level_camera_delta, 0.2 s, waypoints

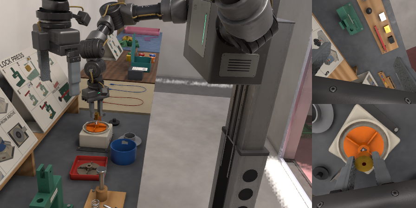R -225 542 1134, 0 100 0, -68 0 -73, 29. L -201 217 603, 0 100 0, 74 0 -68, 110. Base. Camera 685, 3 39 92, 100 -7 0

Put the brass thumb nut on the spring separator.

R500502500500500500494 L500500500 B500500500
